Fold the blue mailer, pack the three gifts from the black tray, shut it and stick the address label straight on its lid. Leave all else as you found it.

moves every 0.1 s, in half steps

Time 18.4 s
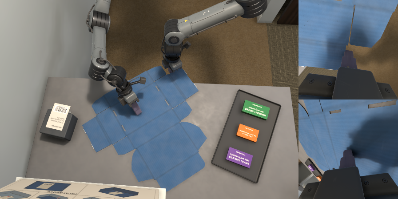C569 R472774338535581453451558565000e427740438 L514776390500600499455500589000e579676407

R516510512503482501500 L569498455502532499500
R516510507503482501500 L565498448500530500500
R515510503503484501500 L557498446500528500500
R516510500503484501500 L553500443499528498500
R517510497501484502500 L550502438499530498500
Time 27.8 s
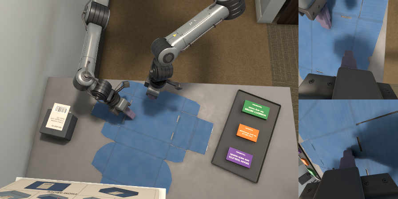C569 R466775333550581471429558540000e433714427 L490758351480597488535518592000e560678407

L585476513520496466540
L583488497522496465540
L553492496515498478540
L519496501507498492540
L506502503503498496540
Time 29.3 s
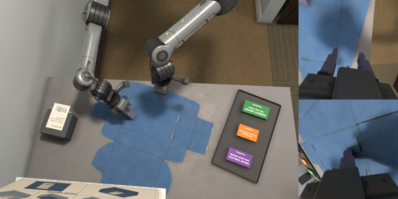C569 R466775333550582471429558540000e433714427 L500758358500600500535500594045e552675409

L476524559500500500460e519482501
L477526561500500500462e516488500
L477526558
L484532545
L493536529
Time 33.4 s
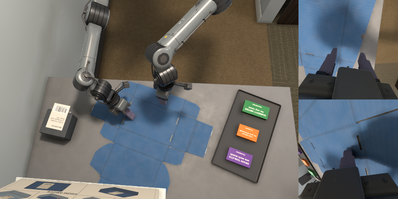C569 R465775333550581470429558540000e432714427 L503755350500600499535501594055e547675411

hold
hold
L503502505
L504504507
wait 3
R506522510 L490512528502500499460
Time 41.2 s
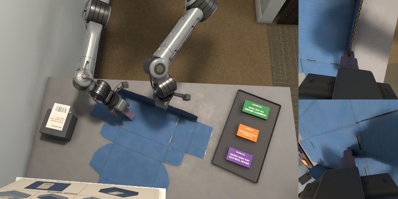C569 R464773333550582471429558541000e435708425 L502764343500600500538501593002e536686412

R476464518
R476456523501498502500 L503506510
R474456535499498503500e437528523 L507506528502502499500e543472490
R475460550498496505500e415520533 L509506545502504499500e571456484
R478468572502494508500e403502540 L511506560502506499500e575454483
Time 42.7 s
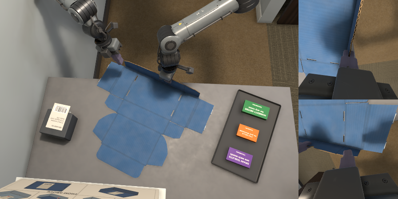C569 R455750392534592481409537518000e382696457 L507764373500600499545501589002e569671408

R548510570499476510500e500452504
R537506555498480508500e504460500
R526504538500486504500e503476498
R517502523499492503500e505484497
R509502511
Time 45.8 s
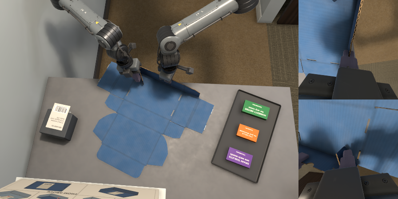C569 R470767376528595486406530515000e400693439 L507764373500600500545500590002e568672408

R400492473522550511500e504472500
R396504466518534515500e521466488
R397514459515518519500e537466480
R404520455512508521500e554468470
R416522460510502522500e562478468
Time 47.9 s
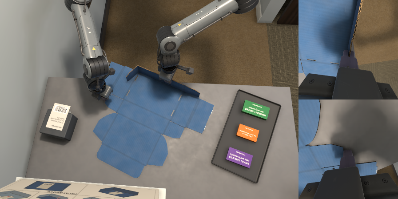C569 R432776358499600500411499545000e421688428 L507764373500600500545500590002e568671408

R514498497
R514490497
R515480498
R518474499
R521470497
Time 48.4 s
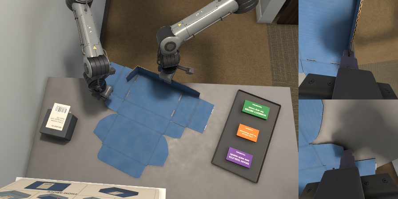C569 R433773357498600500411498545000e423687428 L507764373501600500544500590002e568671408

R525470495
R528472493
R533476493
R535480492
R529488495
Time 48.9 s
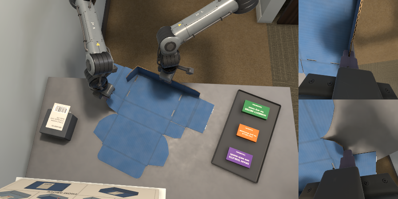C569 R437764355498600500411498545000e428683427 L507764373501600500544500590002e568671408

R500510509
R468532525
R463540528e445504517
R473530517e466502512
R489516509e484506504
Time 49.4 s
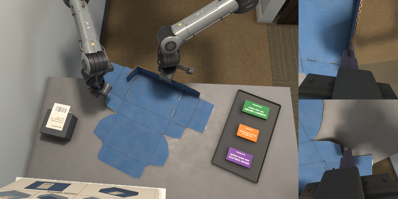C569 R432769358499600500410499544000e420684430 L507764373500600500544500590002e569672408

R495506503
R499502503
hold
hold
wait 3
R498502505
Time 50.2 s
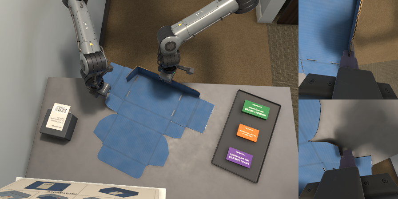C569 R431770358500600500410500545000e419685430 L507764373500600500544500590002e568671408

hold
R499502503
hold
hold
R502516499
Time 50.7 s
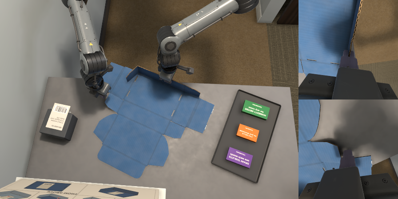C569 R431770359500600500410500545000e419685430 L507764373500600500544500590002e568671408

R506528494500498500500
R507524496
R505512497
R508504498
R514500497
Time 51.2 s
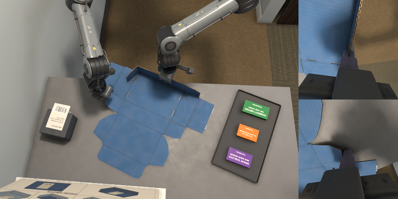C569 R433775357500600500410500544000e422688428 L507764373500600500544500590002e568671408

R514490497
R516482496
R519476494
R523472492
R529470491
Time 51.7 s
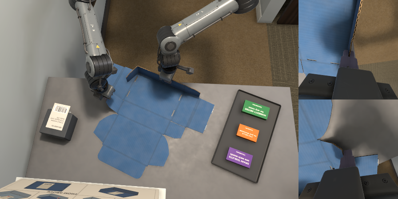C569 R436768355499600500410499544000e426686427 L507764373500600500544500590002e569671408

R533472489
R540476485498500492500
R547482481494500485500
R550492479489500476500
R552500478486500471500
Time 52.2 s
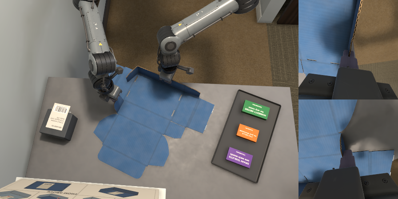C569 R448763349513599494411514543000e430684426 L507764373500600500544500590002e568671408

R547510481485500469500
R543516483485500474500e452516513
R535522485490500483500
R530524488496500489500
R518518492497500495500
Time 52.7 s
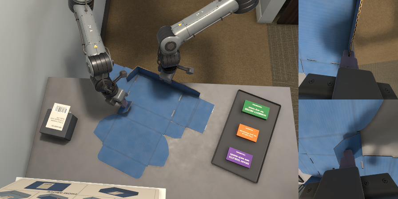C569 R458768345530594486415533541000e423689428 L507764373500600500544500590002e568671408

R504504500
R483474510499500498500
R463448516500500500540
R450442516500500500540
R451454518502500499540
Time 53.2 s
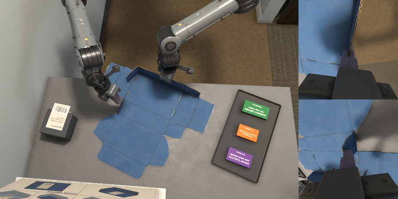C569 R450758347530594485415534541003e417685431 L507764373500600500544500590002e568671408

R454474516502500499540
R463492511500500500533
R477502508
hold
hold
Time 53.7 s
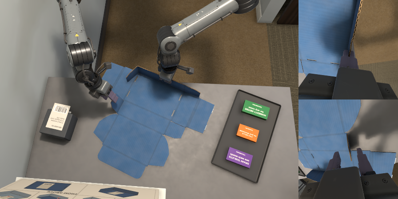C569 R444755349530594485415534541043e412683433 L507764373500600500544500590002e568671408

hold
R503524498501500502500
R508544493
R515556494501500502500
R515552494501500502460
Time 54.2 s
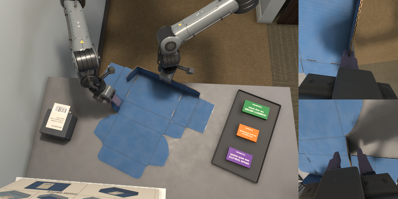C569 R446763347529594485415533541043e415687431 L507764373500600500544500590002e568672408

R510538497500500500460
R504518500498500497460
R499508503499500498462
hold
hold
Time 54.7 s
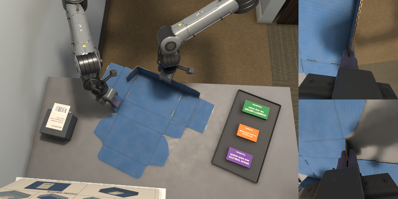C569 R447768346530594485415534541006e416691430 L507764373500600500544500590002e568671408

hold
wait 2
R502498508498498505505 L502512503500504500505
R504494511496496509500 L502506503
R512490514493492516500e490474508 L502504503502500499500
R519488514492486518500 L501504502502496499500
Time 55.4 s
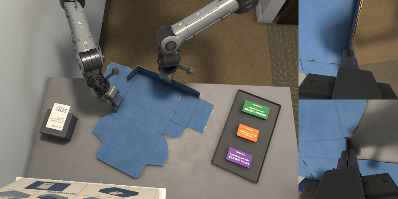C569 R447767348525595483413530540007e413688432 L508764373500600500545500589002e568672408

R529488511491482521500 L501504502500490500500
R536494507490478524505 L501504502498484501500
R544498501489474525500 L501504502498478501500
R547502499488474523500 L500504500498474501500
R548506501487476521505 L499504498497472502500
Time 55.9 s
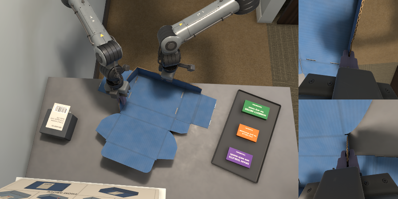C569 R455765347505596472403511522008e418683431 L509764375501600502532498595003e570673408

R547514502486480519500 L496504497497470502500
R545522507485484515500 L496504497498472501500e500498500
R543532512483486511500 L495504496497476502505
R533540518483488507500 L498504497497480502500e498494501
R522542522486488503500 L498504497498486501500
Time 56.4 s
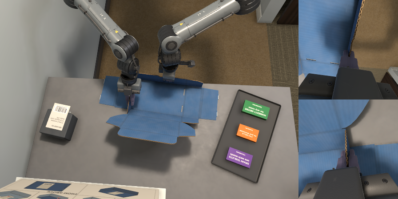C569 R464767347494589455401500512008e420682430 L508764375500600501514499599003e570672408

R513540523487490501500
R506534519489494501500
R504532516494498501500
R505528513
R503528510
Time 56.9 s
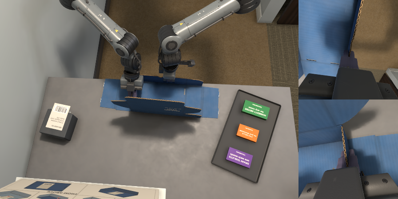C569 R465773351495584445400500510008e415685431 L508764374500600501511499599002e570672408

R503528505
hold
R502522503503498501505
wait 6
R502522503503498501508 L500514500497498499508
R502520503 L500524500
R503512505 L500526500
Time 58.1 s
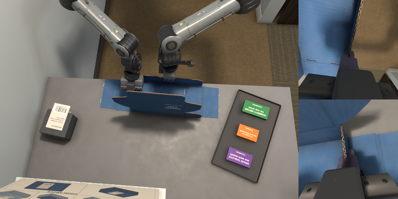C569 R465774351495584445400500509007e415686431 L508764374500600501511499599003e570672408

R502502508e506490499
R504500511e504490500
R504500516503498501500
R505500518
R504502516
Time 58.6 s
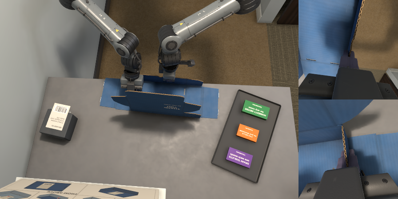C569 R465774352494584446400500510007e415685431 L508764375500600501511499599003e570672408

R507506512
R506510510 L499524498
R505516509
R506520506
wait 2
R504520507500496500505 L500516500498498501505
R501520506 L499508503498498501521
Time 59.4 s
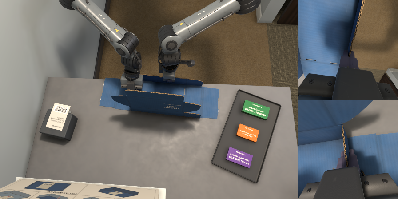C569 R465774352495584445400500509007e415685432 L508764375500600501511499599003e570672408

R501520506498498501500
hold
hold
L501506502
hold
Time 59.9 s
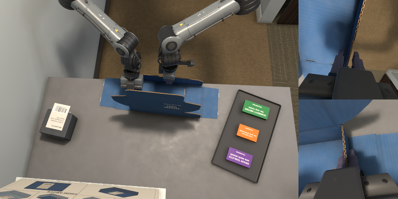C569 R465774352495583445400500510007e414685432 L508765375500600501511499599024e570673408

L507500501
L534506499501500506500e542496502
L565508494502500512500
L582510491503502517500
L580512492503502519500
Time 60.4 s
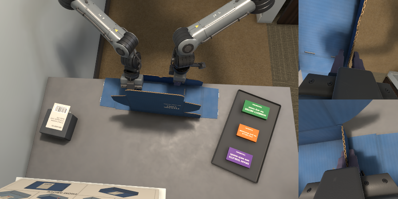C569 R465774352495583445400500509007e414685432 L520766373492600501511500599024e585673409

L578510493503502517500
L578510493503502517500
L578510493503502517500e585516530
L574510489503502517500e572512531
L547508469502502520500
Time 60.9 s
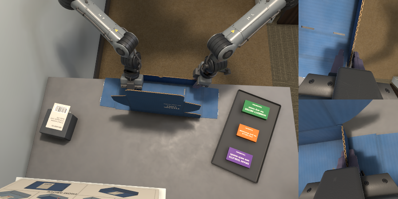C569 R465774352495583445400500509007e414685432 L540768369476597504513500599024e609678416

L517508452502500520500
L484506450502500512500
L461504455
L446502464
L439502477
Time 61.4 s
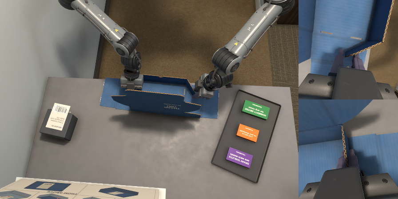C569 R465774352495583445400500510007e414685432 L535769357466594505514499599024e602681412

L440502490
L441502501
L450502516e478498494
L463502528e495498498
L476502527e503498501
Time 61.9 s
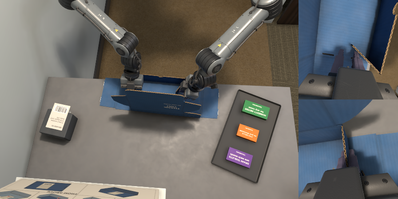C569 R465774352495583445400500510007e415685432 L521769358467594505514500599024e593682408

L493500516499500503500
L524488485502500515500
L555480456505500525500
L581484448505500525500
L588492453503500519500
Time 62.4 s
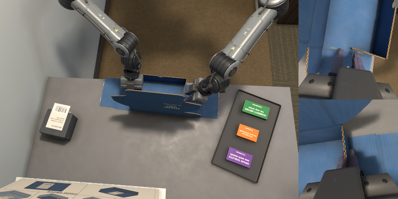C569 R465774352495583445400500510007e414685432 L529766351454588507514500599024e600684410

L589500455502500512500
L583502452501500511500
L559506445
L532508441501498502500
L511506453
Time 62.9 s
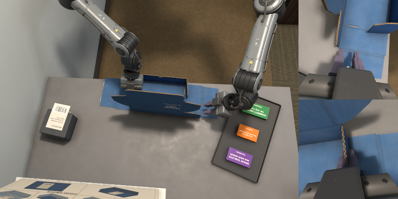C569 R465774352495583445400500510007e414685432 L547766336446584508513499599024e595688408

L508504468500500500500
L506504485
hold
hold
hold
